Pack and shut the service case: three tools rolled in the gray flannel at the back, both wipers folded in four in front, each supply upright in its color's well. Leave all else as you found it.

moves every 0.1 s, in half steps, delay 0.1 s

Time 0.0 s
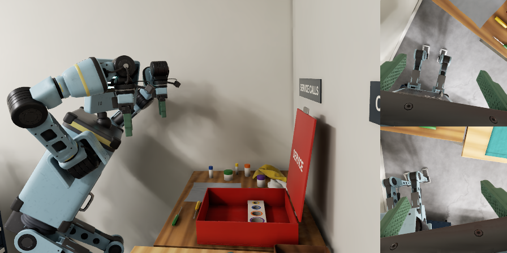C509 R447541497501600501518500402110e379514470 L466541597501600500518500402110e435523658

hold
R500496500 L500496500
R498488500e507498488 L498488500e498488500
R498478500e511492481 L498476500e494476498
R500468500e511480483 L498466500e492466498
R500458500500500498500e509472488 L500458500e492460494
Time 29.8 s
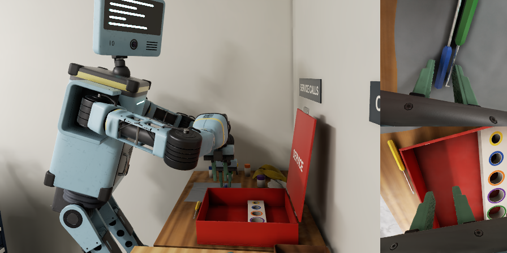C509 R524598519500600500598500480028e492548449 L536629587499600500402499519028e491562648

Le475546485
Le475546483
Le475546479
L500500498e473546474
Le474542470
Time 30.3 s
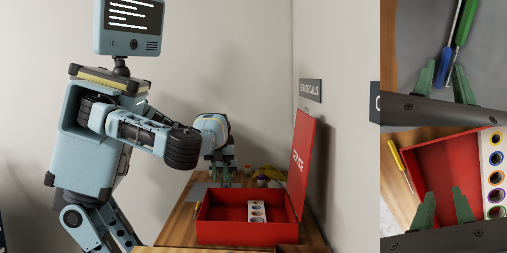C509 R524598519500600500598500480028e492548449 L536629587500600500402500519028e484574644

Le476538471
hold
hold
hold
hold
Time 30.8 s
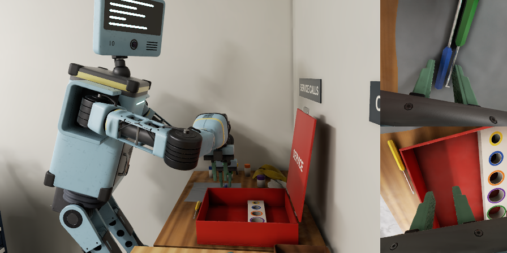C509 R524598519500600500598500480028e493548449 L536629587500600500402500519028e479581639

L498490500
L498480500
L496466498
L490456493
L477454481494500502500
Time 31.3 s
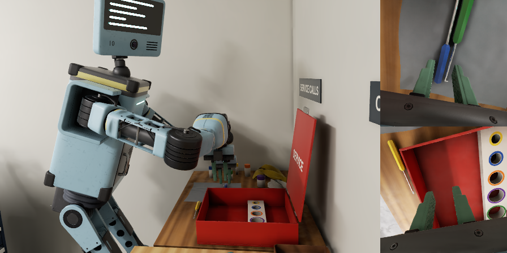C509 R524598519500600500598500480028e493548449 L535623586500600500402500519028e480581640

L464462468488500501503e499492514
L447476453482500503500e499488524
L435486442478500505503e489502517
L427492436476500507500
L427490436474500507500
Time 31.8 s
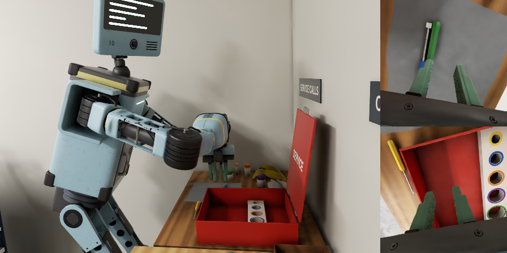C509 R524598519500600500598500480028e492548449 L522616575498599486402501519034e479579643

L431490436474500507500
L437496438476500507500
L453506439480500505500
L467518442486500503500
L477524447488500501500
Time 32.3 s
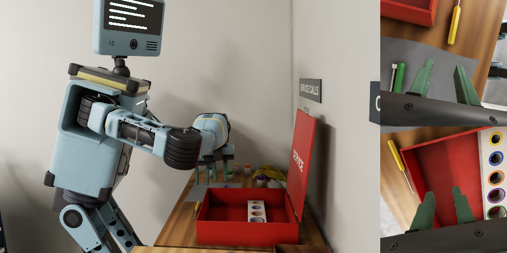C509 R524598519500600500598500480028e492548449 L507616558493594465402500519034e471587641

L485526453490500501500
L490522465494500502500
L493512476496500502500
L497506490
L500502498498500500500
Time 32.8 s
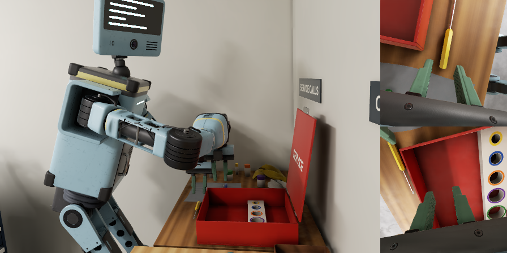C509 R524598519500600500598500480028e492548449 L503621548492591459402500519034e468591635

hold
L500500500
hold
L500508496
L498514494
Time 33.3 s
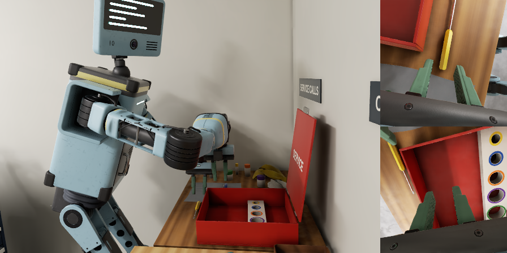C509 R524598519500600500598500480028e492548449 L503621548492591459402500519034e468591635

L497522488
L497528484
L497532484
L497530486
L497524488
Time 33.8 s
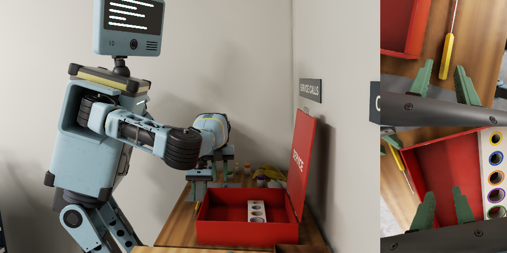C509 R524598519500600500598500480028e492548449 L503628545492591459402500519034e467593632

L497518490
hold
L500504498
hold
L500502500500500500503
L500502500500500500495
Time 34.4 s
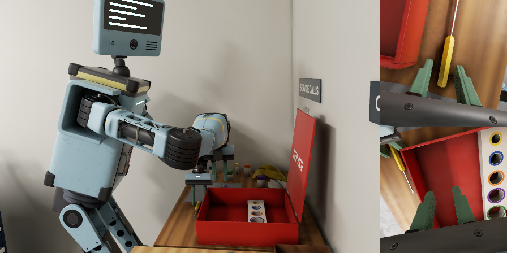C509 R524598519500600500598500480028e492548449 L502631543492591459402500519034e466594631

L502502500500500500495
L500502500500500500495
L500502500500500500500
L500502500500500500495
L500502500500500500495
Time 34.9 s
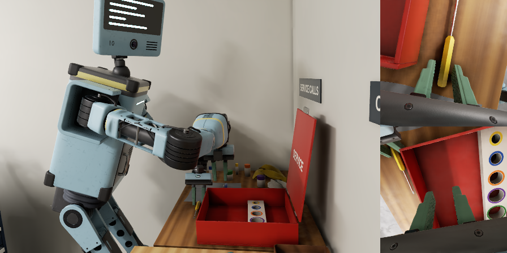C509 R524598519500600500598500480028e492548449 L502631543492591459402501519024e466594631

L500502500500500500495
L500502500500500500495
L500502500500500500495
L500502500500500500495
L502502500500500500495
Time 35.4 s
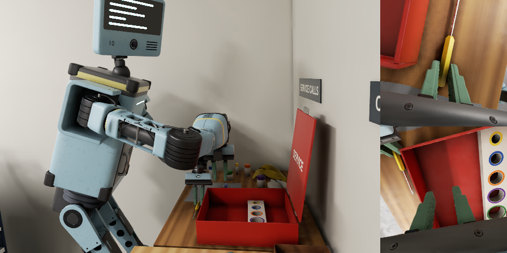C509 R524598519500600500598500480028e492548449 L502631543492591459402501519014e466594631

hold
L502502500500500500495
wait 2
L502494504
L503484512
L507468526
L510460539
L515464557
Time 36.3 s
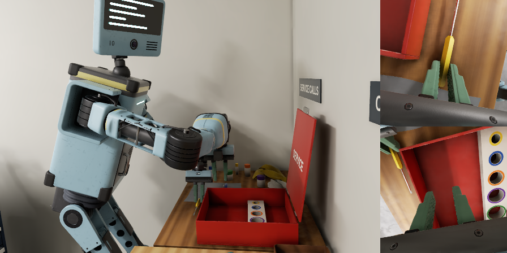C509 R524598519500600500598500480028e492548449 L503627546493591459402501519014e466593633

L520474571
L525484586
R500500502 L527490594
R502500504 L531494596
R505500510500500500503 L537494592
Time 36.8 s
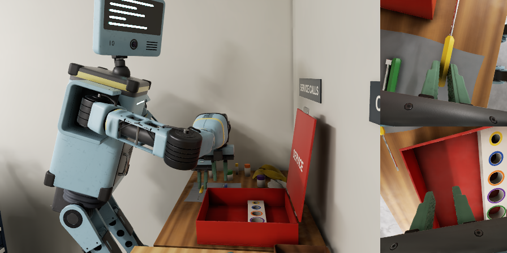C509 R524598519500600500598500480028e493548450 L508621566493591458402501519014e465588648

R516502529e516494529 L549498583
R529504550 L562500572
R540506566 L573504560
R544512575500500500503 L571508550502500500500
R542514572 L552512533
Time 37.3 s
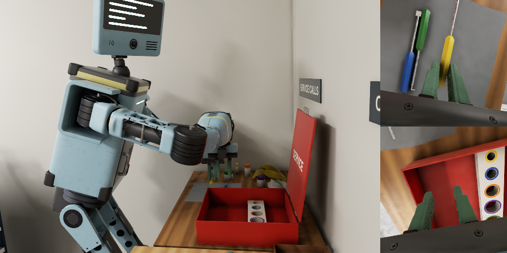C509 R530598529500600500598500480031e497547460 L522620587492591458402500519014e467580658

R539518564 L531516518
R533522556 L512520507
R529522550 L504520502
R522518537 L500518500
R515512523 L500512498
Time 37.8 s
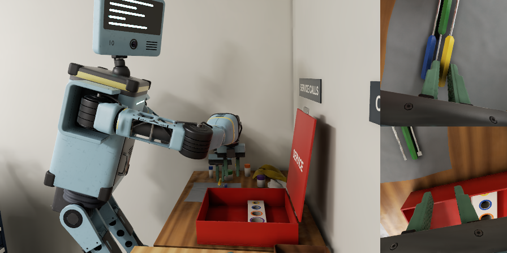C509 R540604546499600500598500480034e502549479 L530625592492591459402500519014e469579657

R508506508
L498502500
R500500500
hold
Le498508494
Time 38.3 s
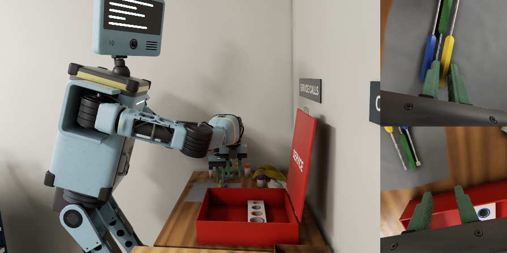C509 R542605549500600500598500480034e502549483 L530626592492591459402500519014e469580656

Le491522481
Le486532469
L502498498e484534461
Le484534457
L500500500e484534455
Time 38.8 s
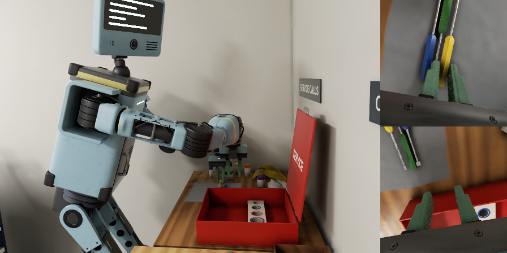C509 R542605549500600500598500480034e502549483 L530626592492591459402501519014e466586651

Le485532453
Le486526455
hold
hold
hold
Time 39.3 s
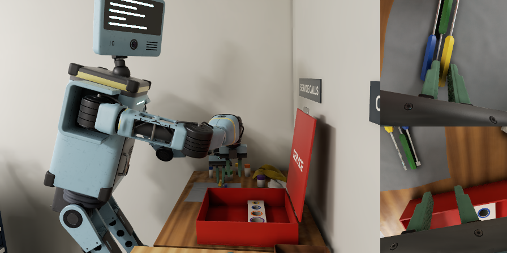C509 R542605549500600500598500480034e502549483 L530626592492591459402500519014e463593640

hold
L502508498
L502514498498500502500
L502510500
L502502500500500500500
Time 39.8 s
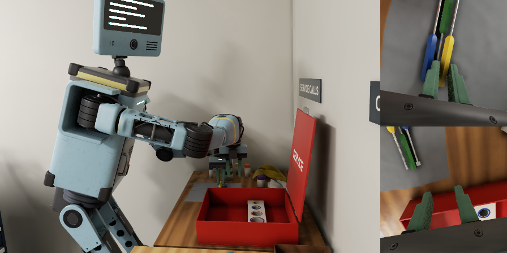C509 R542605549500600500598500480034e502549483 L531628592491590458402500519014e463593640

L500500500
hold
hold
hold
L500500500500500500514
hold
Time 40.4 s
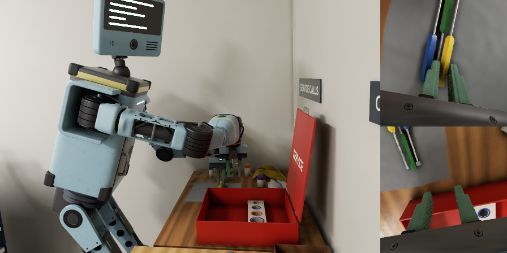C509 R542605549500600500598500480034e502549483 L531628592492591459402500519014e463593640

hold
hold
hold
hold
hold
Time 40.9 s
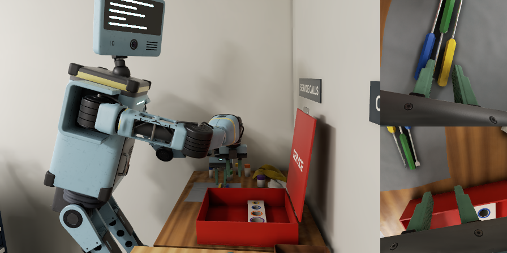C509 R542605549500600500598500480034e502549483 L531628592492591459402500519028e463593640

hold
L500494502
L502486506
R500504502 L507476510502500500500
R502508504500500500497 L515470513506500498500
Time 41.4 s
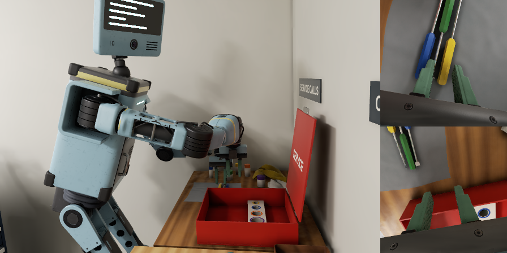C509 R542605549500600500598500480034e502549483 L531627592492591459402500519028e463592640

R506520508 L531474512514500497500
R509532513500498500497 L546484509522500495500
R513542517 L556492505526500495500
R513546517 L558496503528500496500
R511548517e496512528 L556502503528500494500
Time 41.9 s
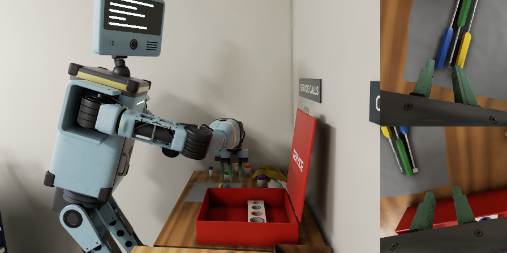C509 R543612551500600500598500481028e501552487 L540622595494596472402500519028e473587639

R509548513e495512526 L548510503528500494500
R508544508 L538518500524500493500
R504542504500502500497 L530520500520500495500
R500534504500500500497 L520520499514500497500
R500522502 L514512501508500496500
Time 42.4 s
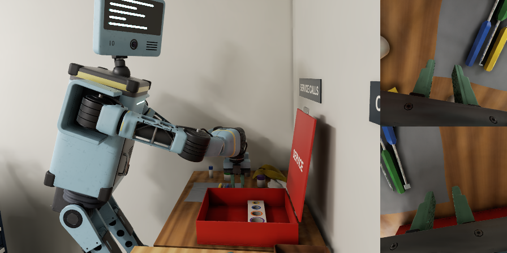C509 R545624554499600500598500480025e500556494 L552625595499600496402500519028e483580631

L506506500504500498500
R500504500
R500500500
hold
R500500500 L500502500
R500504500 L500506500
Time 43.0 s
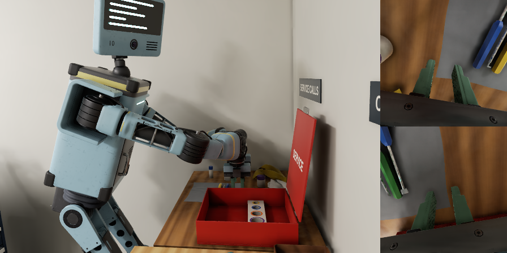C509 R545627554500600500598500481025e499557495 L554626595500600500402500519028e485579630

R498510502 L500512500
R498518502 L500518500
R498522502 L500522500
R498520502 L500520500
R498514502 L500514500
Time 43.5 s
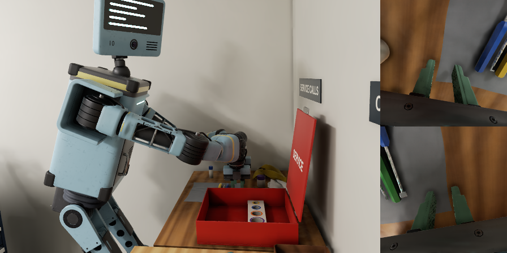C509 R545631555499600500598500481025e498558497 L554630595500600500402500519028e484580629

L500508500
hold
hold
R500502500
R500504500 L500504500
hold
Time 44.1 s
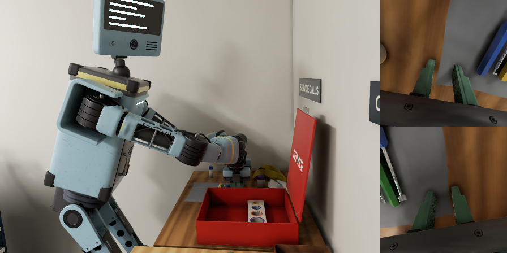C509 R545633555500600500598500481025e498559497 L554632595500600500402500519028e484580629

hold
hold
R500504500
R500506500
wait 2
R500506500500500500492 L498504500500500500491
R498506500500500500484 L498504500500500500482
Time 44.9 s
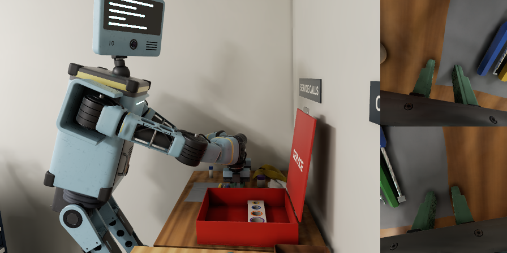C509 R544633555499600500598500481025e498560497 L554632595500600500402500519028e484580629

R496504500 L496504500
R498504498500502498495 L498504502500500500494
R498506500 L496504502500500500495
R496506500500500500500 L496504502
hold
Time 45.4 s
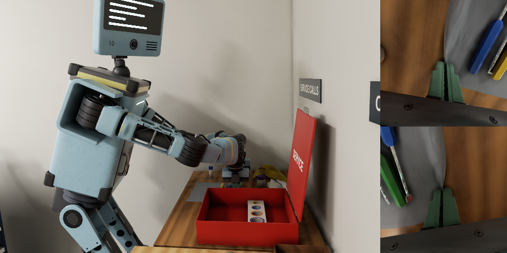C509 R544633555500600500598500480002e498560497 L553632595500600500402500519002e483581629

hold
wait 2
R498500498 L498500502500500500500
R496496498500500498500 L496494502
R496486500498500496500 L496484502500500496500
R494476500498500496500 L494474502498500494500
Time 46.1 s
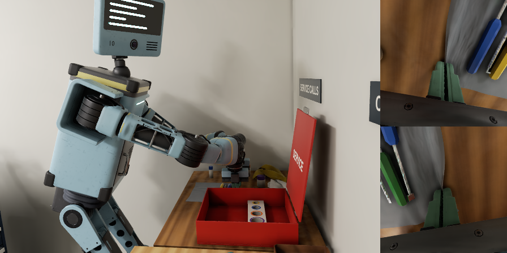C509 R543633555500600500598500480002e498560496 L552631596500600500402500519002e483581630

R490472501498500494500 L490474503498500494500
R486476501499500490500 L488476503498500492500
R484478501499500488500e505488476 L484478503499500488500
R482480503499500488500 L480480503497500488500
R478484503497500488500 L478484505497500488500
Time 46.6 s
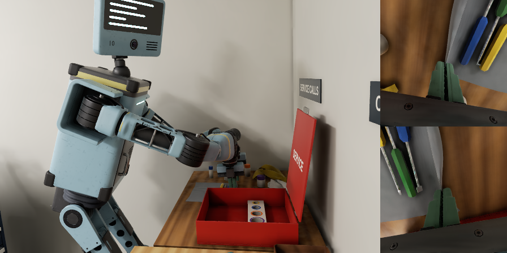C509 R540626555508600498598492480002e499558490 L550624596508600499402508519002e479583635

R476488505497500488500 L476488505497500488500
R478490505497500488500 L476490505497500486500
R476494505497500486500 L476492505497500486500
R474498505497500486500 L474496507497500486500
R474500505497500486500 L474500507497500486500
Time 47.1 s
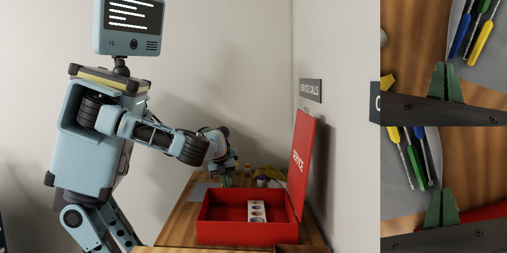C509 R535623557521598496596479481002e499557487 L543621597521598496404521519002e470587642

R476502505497500486500 L474504505497500486500
R476506505499500488500 L474506505499500486500
R476508505499500488500 L474508505499500486500
R474508503497500486500 L474510505497500488500
R474510505497500488500 L474510505497500488500
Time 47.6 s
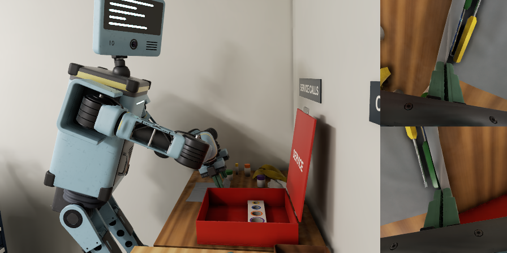C509 R528624558533594494592466481002e498560487 L536622599534594494408534518002e459591649

R476512507497500488500 L476512507499500488500
R478512505497500488500 L478512505499500488500
R478512505499500490500 L478512505497500490500
R484510503498500492500 L482510503498500492500
R488506501 L490506501
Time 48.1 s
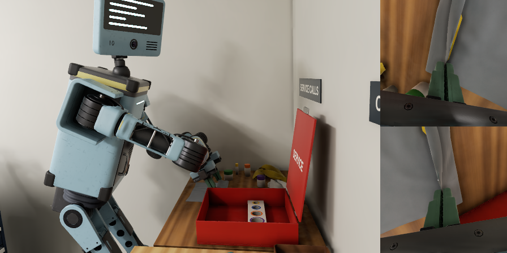C509 R522627559544589491588455482002e496563489 L530625600544589491412545517002e448592654

R494502500500500498500e504496502 L496502500500500498500
hold
hold
hold
hold
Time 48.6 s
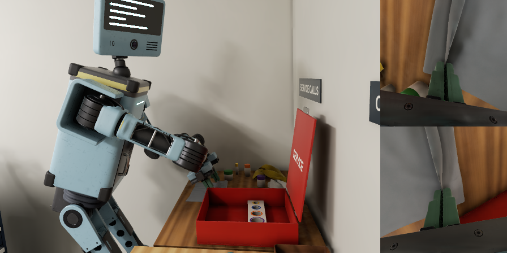C509 R520627559546588491587453483002e497563489 L528625600546588491413547517002e446593655

Le492506492
Le481520473
Le472530456
Le471532448
Le471530444
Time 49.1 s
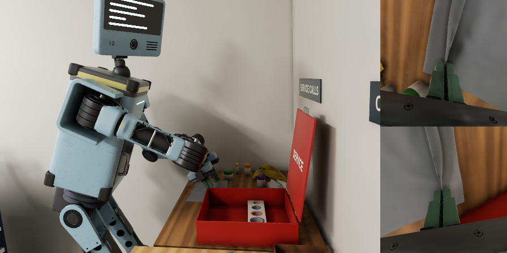C509 R520627559546588491587453483002e496563489 L528626600546589491413546517002e443596650

Le475524449
hold
hold
hold
R494508502 L492506502
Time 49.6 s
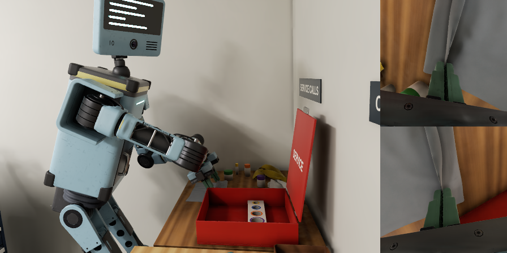C509 R520627559546588491587453483002e496563489 L528626600546589491413547517002e438601641

R486512503 L486512503500502498500
R488510503 L488510503
hold
hold
hold
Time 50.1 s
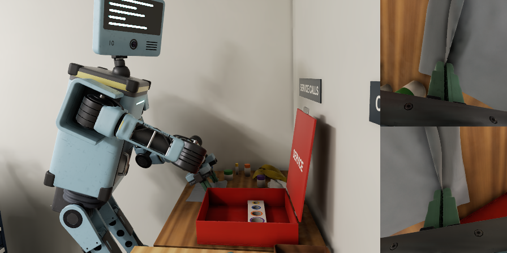C509 R518629560546588491587453483002e496564490 L526627601547588491414547518002e435601642

R500500500500500500518 L500500500498500500518
hold
hold
hold
hold
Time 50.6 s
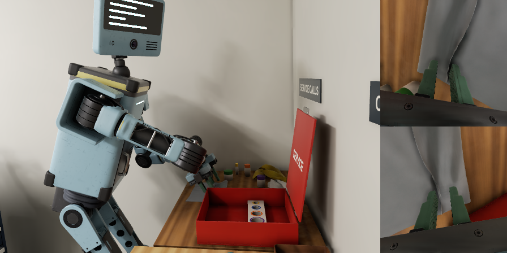C509 R518629560546588491587453483020e496564490 L526627601546588490414548517020e435601642

hold
hold
R494500500 L496502500
R488500501 L490502501
R480502503 L480502505e480504501
R472502506 L472500506
